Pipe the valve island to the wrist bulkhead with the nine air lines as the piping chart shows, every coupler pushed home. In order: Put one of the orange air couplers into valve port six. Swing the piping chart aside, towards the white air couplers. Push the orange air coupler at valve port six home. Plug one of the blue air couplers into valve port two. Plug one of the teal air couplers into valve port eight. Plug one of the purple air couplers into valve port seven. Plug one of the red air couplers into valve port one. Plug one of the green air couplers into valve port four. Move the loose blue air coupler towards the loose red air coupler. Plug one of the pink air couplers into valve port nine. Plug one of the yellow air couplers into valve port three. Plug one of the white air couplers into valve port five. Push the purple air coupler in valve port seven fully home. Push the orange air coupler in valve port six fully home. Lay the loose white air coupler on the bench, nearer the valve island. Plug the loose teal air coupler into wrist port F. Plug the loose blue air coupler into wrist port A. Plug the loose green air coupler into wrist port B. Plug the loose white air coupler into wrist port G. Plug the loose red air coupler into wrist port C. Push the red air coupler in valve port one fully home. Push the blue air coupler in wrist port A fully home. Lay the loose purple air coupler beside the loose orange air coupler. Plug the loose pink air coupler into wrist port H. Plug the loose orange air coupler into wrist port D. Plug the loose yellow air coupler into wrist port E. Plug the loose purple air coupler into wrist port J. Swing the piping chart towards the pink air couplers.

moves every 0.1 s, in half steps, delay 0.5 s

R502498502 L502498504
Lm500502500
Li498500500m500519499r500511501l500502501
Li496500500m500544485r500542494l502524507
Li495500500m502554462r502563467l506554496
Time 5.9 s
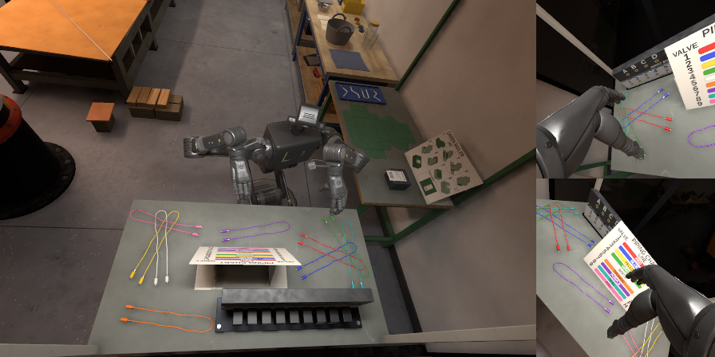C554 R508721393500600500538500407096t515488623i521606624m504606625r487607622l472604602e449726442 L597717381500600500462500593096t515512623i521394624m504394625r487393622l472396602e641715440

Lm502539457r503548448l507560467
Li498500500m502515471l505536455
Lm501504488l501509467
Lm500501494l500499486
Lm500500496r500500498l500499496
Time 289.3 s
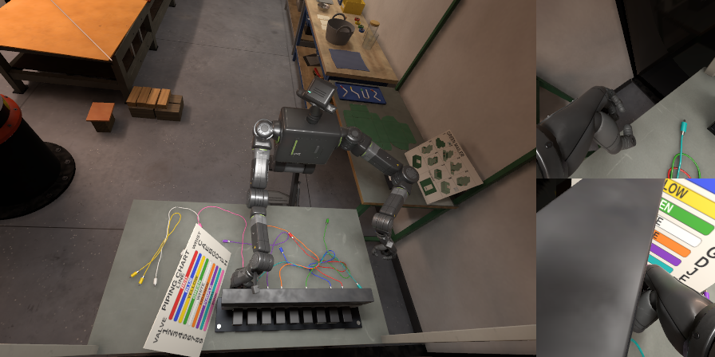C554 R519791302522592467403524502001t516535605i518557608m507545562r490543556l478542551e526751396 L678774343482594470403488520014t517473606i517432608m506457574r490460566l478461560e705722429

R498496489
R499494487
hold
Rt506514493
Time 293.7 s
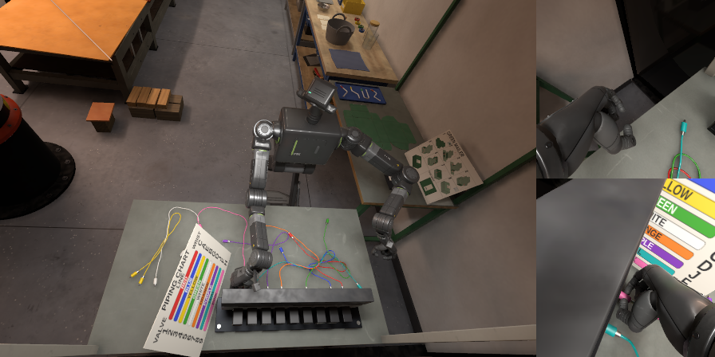C554 R519792303524591467403524495002t519534606i518557608m507545562r490543556l478542551e525755398 L678774343482594470403488520014t517473606i517432608m506457574r490460566l478461560e705722429

R496490493
R496492493t503514493
R497496495
R498498497
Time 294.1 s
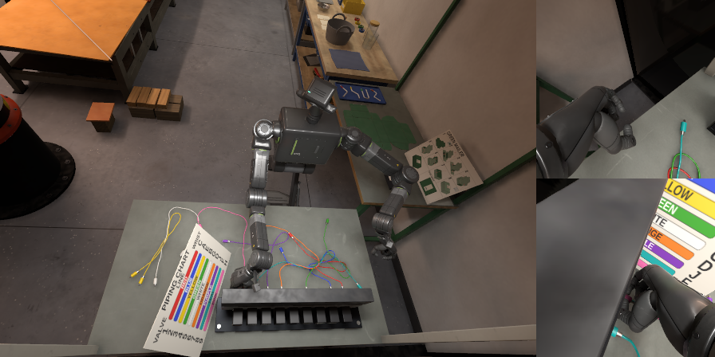C554 R519792302524591467403524495002t518534606i518557608m507545562r490543556l478542551e525754398 L678774343482594470403488520014t517473606i517432608m506457574r490460566l478461560e705722429

R500500496
R502500496
R506500494
R506496494
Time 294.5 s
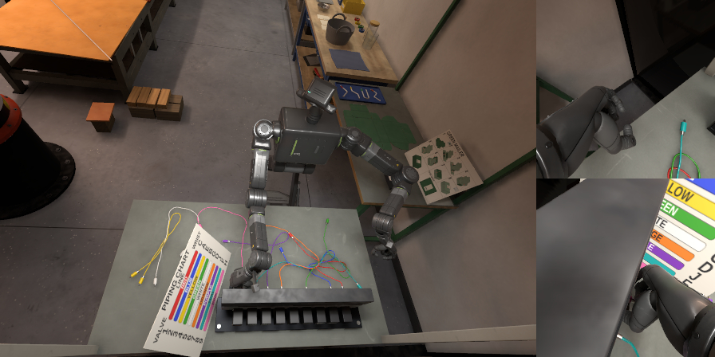C554 R518791302524591468403524495001t517534606i520557608m507545562r490543556l478542551e525754397 L678774343482594470403488520014t517473606i517432608m506457574r490460566l478461560e705722429

R505494492
R502492489
R500492488
R500494488
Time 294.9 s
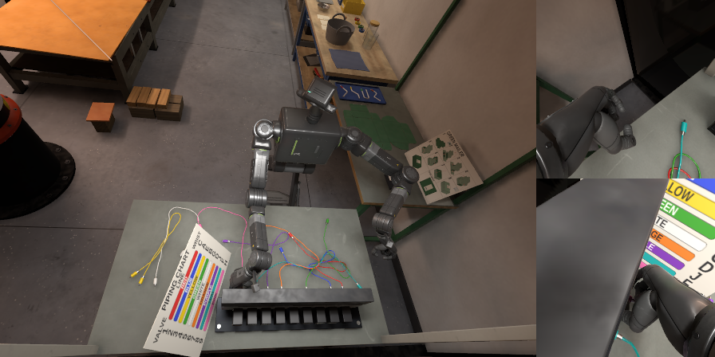C554 R518792302524591467403524495001t517534606i520557608m507545562r490543556l478542551e525754397 L678774343482594470403488520014t517473606i517432608m506457574r490460566l478461560e705722429

R500498488
R501498487
R501496487
hold
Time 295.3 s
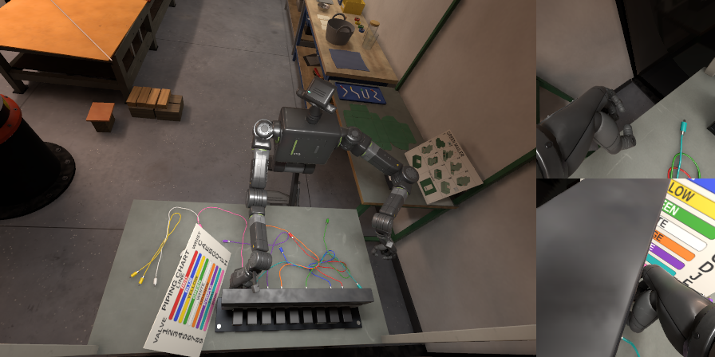C554 R518792302524591468403524495001t516534606i520557608m507545562r490543556l478542551e525753397 L678774343482594470403488520014t517473606i517432608m506457574r490460566l478461560e705722429

Rt506514493
R502494489
hold
hold
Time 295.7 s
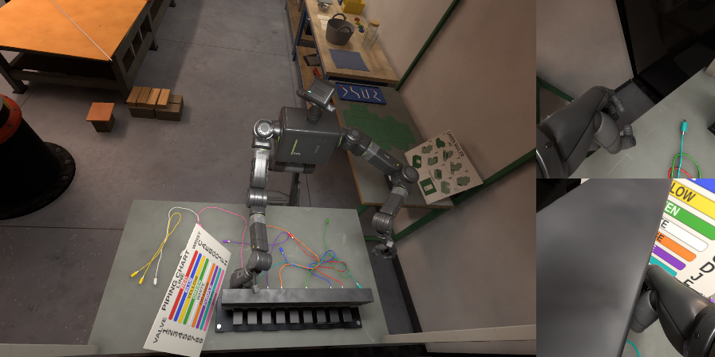C554 R518792301524591467403524495001t515535606i520557608m507545562r490543556l478542551e525752396 L678774344482594470403488520014t517473606i517432608m506457574r490460566l478461560e705722429

R502492496
R502490503
R503492501t507514493
R504492495
R506492491
R508492490
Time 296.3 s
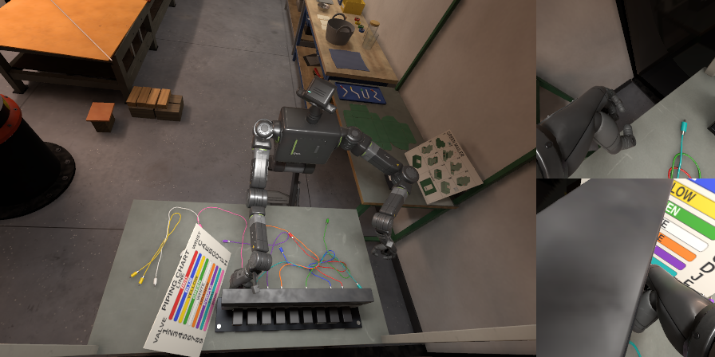C554 R518792301524591467403524495001t515535605i520557608m507545562r490543556l478542551e525752396 L678774344482594470403488520014t517473606i517432608m506457574r490460566l478461560e705722429

R509492487
hold
R507492488
R504492488
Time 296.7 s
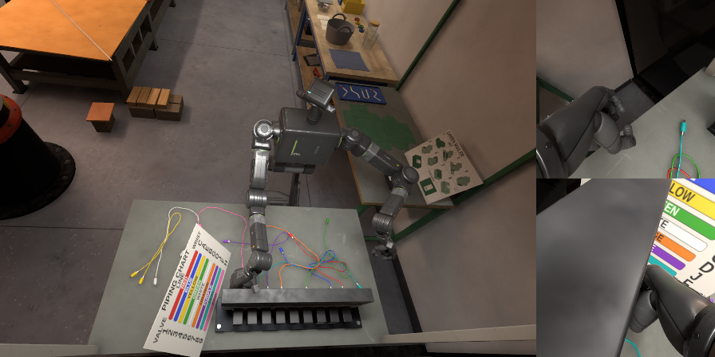C554 R519791301524591468403524495001t517535606i520557608m507545562r490543556l478542551e525753397 L678774343482594470403488520014t517473606i517432608m506457574r490460566l478461560e705722429

R500492488
R498492489
R496492490
R495492489
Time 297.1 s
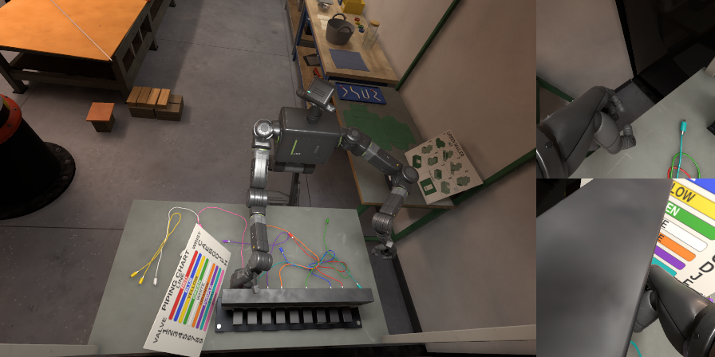C554 R519792301524592468403524496001t518535606i520557608m507545562r490543556l478542551e526752396 L678774344482594470403488520014t517473606i517432608m506457574r490460566l478461560e705722429

hold
hold
R500494493
R504494495
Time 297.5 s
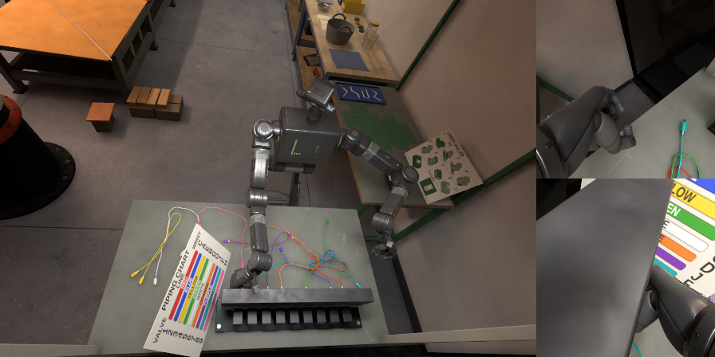C554 R519791301524591468403524495001t518535606i520557608m507545562r490543556l478542551e526752396 L678774344482594470403488520014t517473606i517432608m506457574r490460566l478461560e705722429

R505494497
R507494496
R504494495
R502494496
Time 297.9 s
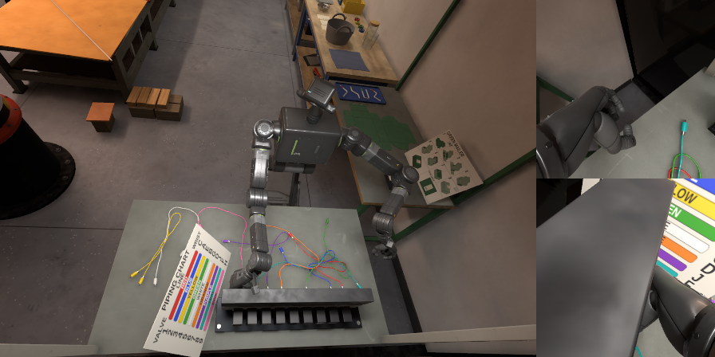C554 R518791300525591467403524495001t518534606i520557608m507545562r490543556l478542551e525751396 L678774344482594470403488520014t517473606i517432608m506457574r490460566l478461560e705722429

hold
hold
R502494503
R500494512
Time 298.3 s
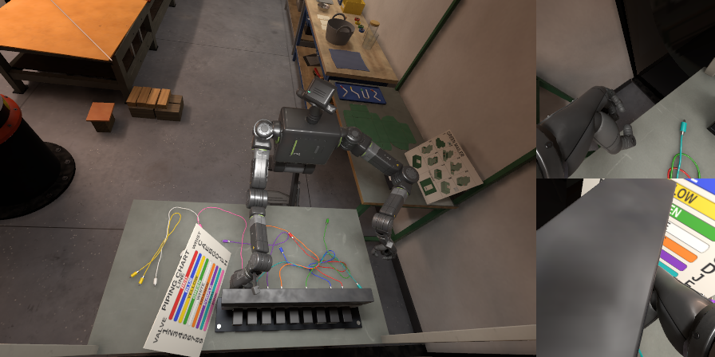C554 R519791300524591467403524495001t518535606i520557608m507545562r490543556l478542551e526751396 L678774343482594470403488520014t517473606i517432608m506457574r490460566l478461560e705722429

R500494522e488524515
R499494532
R499494539
R499496543
R497496547
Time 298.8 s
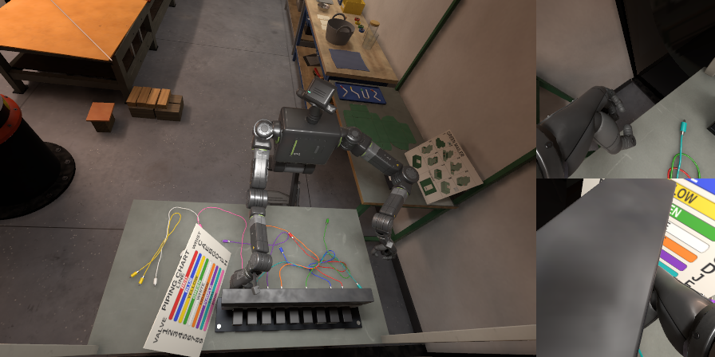C554 R519791300524591467403524495001t519535606i520557608m507545562r490543556l478542551e526752396 L678774343482594470403488520014t517473606i517432608m506457574r490460566l478461560e705722429

R496496550
R494496546t497515491i502486493
R494498542t497512493
R496500527t496508496i501493498
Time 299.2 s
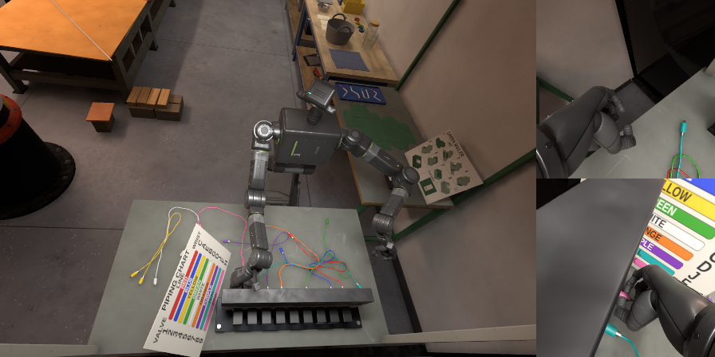C554 R519791303525591467403524494001t524535606i520557608m507545562r490543556l478542551e524757399 L678775343482594470403488519014t517473606i517432608m506457574r490460566l478461560e706722429

Rt497508496
Rt497505497i501495498
Rt497504498i501496499
Rt496503499i500497500m500500502r500499501l501499501
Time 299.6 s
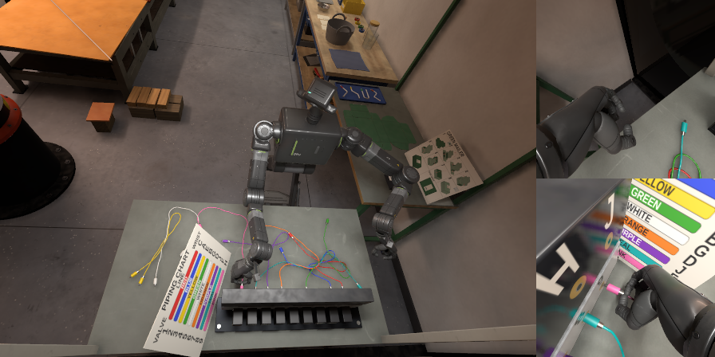C554 R519790312524591467403524495000t523539604i520551604m507545562r490543556l478542551e522764405 L678774343482594470403488520014t517473606i517432608m506457574r490460566l478461560e706722429

R499496510499500503500t497501499i500499500m500500503r500499502
R498492523500500507500t497496500i499506500m499499506r500498504l501499503
R497488540500500514500t497490500i498514500m499499507r500497505l501499506
R496486553500500519500t498489500i498514500m500500504r500500505l500500505
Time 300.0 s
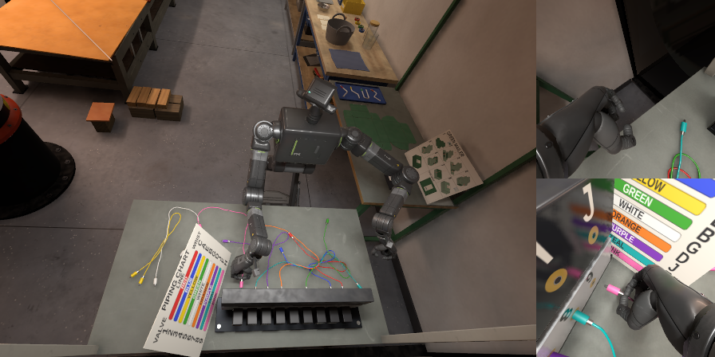C554 R518791315524591467403524495000t522539606i519551606m507545562r490543556l478542551e522766407 L678775343482594470403487520014t517473606i517432608m506457574r490460566l478461560e705722429

R497486554499500520500t499492501i499510500m500500502r500500504l500499503
R496488545499500517500t500496500m500500502r500501503l500500502
R497492528499500510500m500500504r500500502l500500502
R497496514500500504500r500500502l500500502
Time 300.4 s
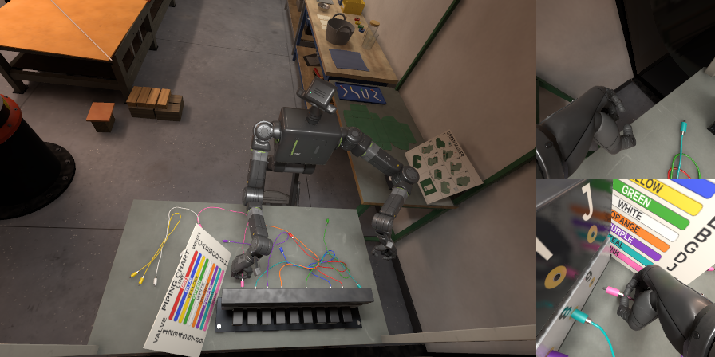C554 R518790316523592467403522495000t519537606i519553608m507544566r490542558l479541552e522768408 L678775343482594470403487520014t517473606i517432608m506457574r490460566l478461560e705722429

Rm500500502
Rr500499501
hold
R498496504500498500500
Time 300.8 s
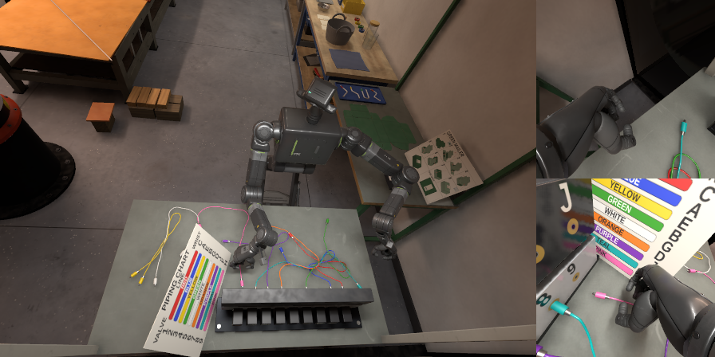C554 R517788326511593466401510494014t517527607i517567608m506544571r490541564l479540558e520773414 L678774343482594470403487520014t517473606i517432608m506457574r490460566l478461560e705722429

R498486508498490501500
R497474514497480502500
R496462519494468502500e461512520
R496454524492462503500e453512523
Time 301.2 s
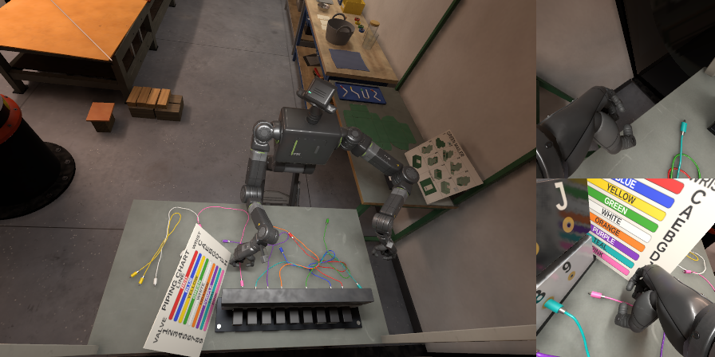C554 R517788327509594466400507494014t518526606i517568608m506544574r490540566l478540559e520774415 L678775343482594470403487520014t517473606i517432608m506457574r490460566l478461560e705722429

R496450524490458504500
R497450525491458501500
R496450524491458501500
R497450525491458501500
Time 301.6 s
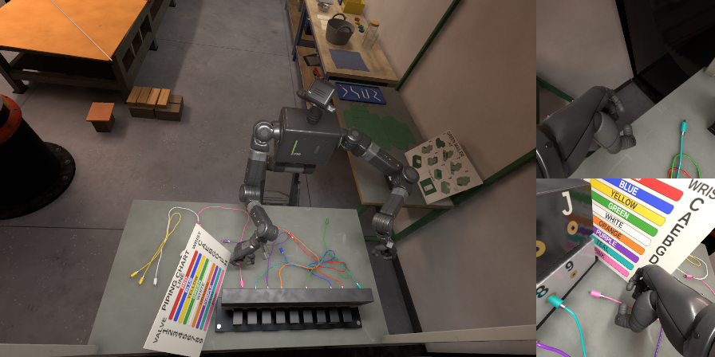C554 R517785329511593466401506486014t518526606i517568608m506544574r490540566l478540559e518775416 L678775343482594470403487520014t517473606i517432608m506457574r490460566l478461560e705722429

R496450524490458499500
R497450525492458498500
R496450524492458498500
R497450525491458496500e458490513
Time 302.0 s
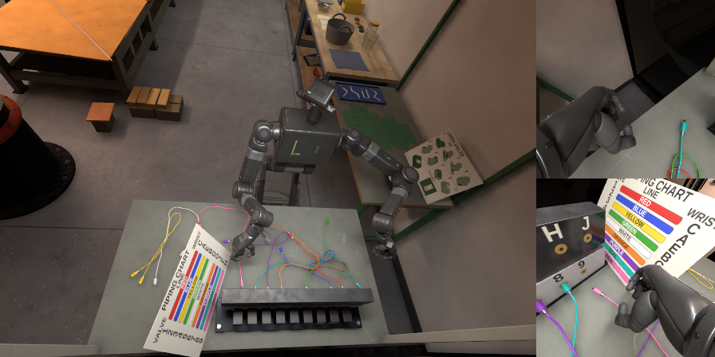C554 R517775334519592465409503459014t518526606i517568608m506544574r490540566l478540559e509777421 L678774343482594470403488520014t517473606i517432608m506457574r490460566l478461560e705722429

R499450524491458496500
R497448525491458496500
R496448527492458495500
R494446528492458495500
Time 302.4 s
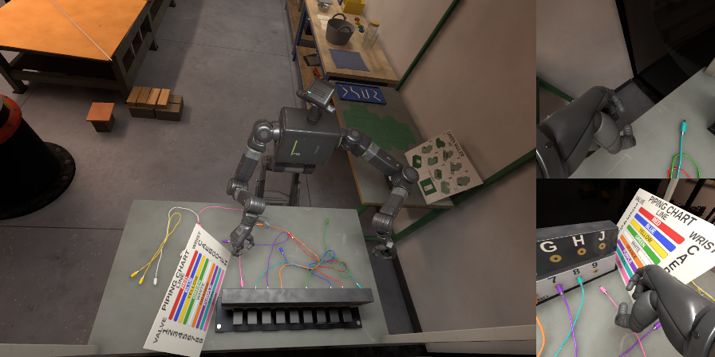C554 R517766338529590466424500434014t518526606i517568608m506544574r490540566l478540559e502777425 L678774343482594470403488520014t517473606i517432608m506457574r490460566l478461560e705722429

R490444533493458497500
R484440539496458498500
R473434551497460499500e441458500
R462428563499462503500e408438516
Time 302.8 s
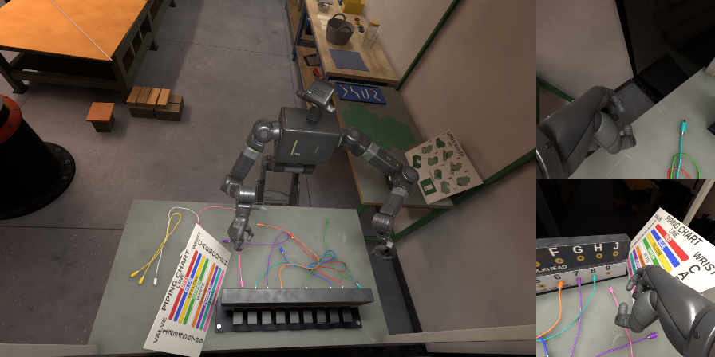C554 R518756343540587471446496416014t518526606i517568608m506544574r490540566l478540559e494775427 L678774343482594470403488520014t517473606i517432608m506457574r490460566l478461560e705722429

R445428573505474508500e381416536
R435434580509486513500e376402555
R429440581511494517500e383394573
R430446580511498517500e399394584
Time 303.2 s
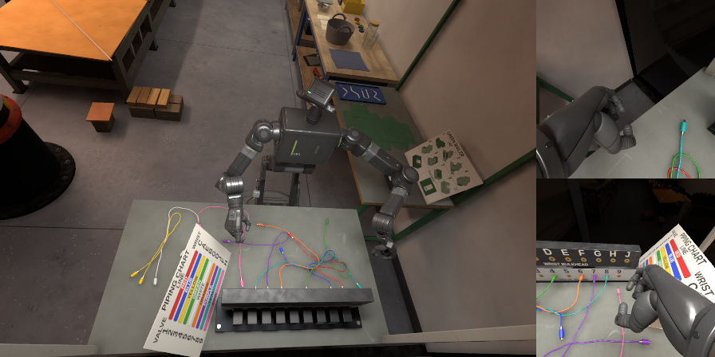C554 R516745350548585480472494404014t518526606i517568608m506544574r490540566l478540559e487771426 L678774343482594470403488520014t517473606i517432608m506457574r490460566l478461560e705722429

R440454567510500515500e426410573
R457466549508500512500e452434555
R477480527e476464530
hold
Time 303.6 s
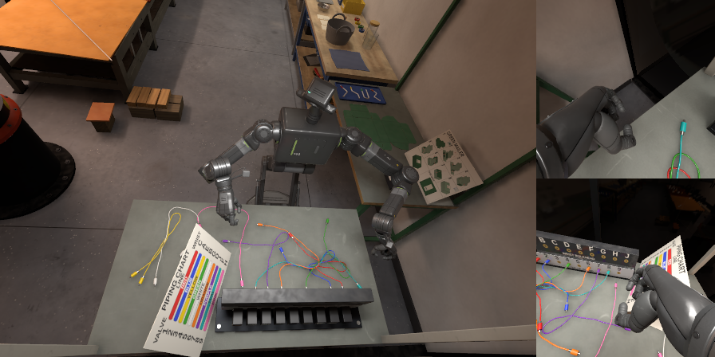C554 R505732364544589490487495401014t518526606i517568608m506544574r490540566l478540559e467756432 L678774343482594470403488520014t517473606i517432608m506457574r490460566l478461560e705722429

hold
hold
hold
hold
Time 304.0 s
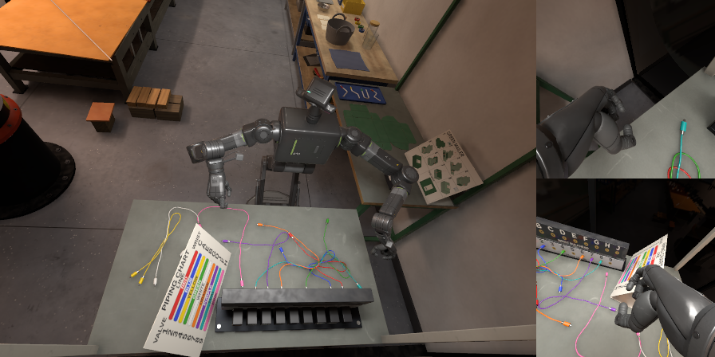C554 R494725376536593495488499401014t518526606i517568608m506544574r490540566l478540559e451739446 L678774344482594470403488520014t517473606i517432608m506457574r490460566l478461560e705722429

hold
R503500501
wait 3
B500498500
B500493499
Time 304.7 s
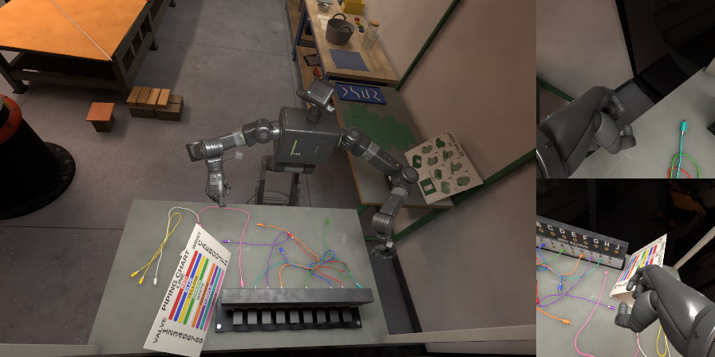C554 R493724376536593496488500401014t518526606i517568608m506544574r490540566l478540559e450737448 L678774343482594470403488520014t517473606i517432608m506457574r490460566l478461560e705722429

B501486497
B501478496
B502470495
B502463493
B502457492
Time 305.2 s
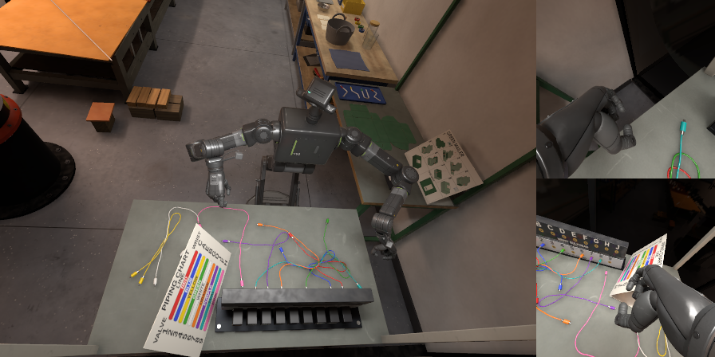C554 R493724376535593496488500401014t518526606i517568608m506544574r490540566l478540559e450737448 L678774343482594470403487520014t517473606i517432608m506457574r490460566l478461560e705722429

B502451491
B503446490
R498498501 B503442489
B503439489
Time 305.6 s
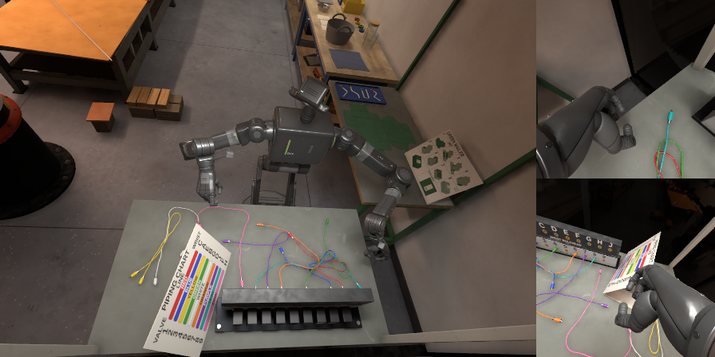C554 R482724377535593495487500401014t518526606i517568608m506544574r490540566l478540559e442737448 L666774341481594470403487521014t517473606i517432608m506457574r490460566l478461560e696722426

B503436489
B503433488
B503431487
B504432487
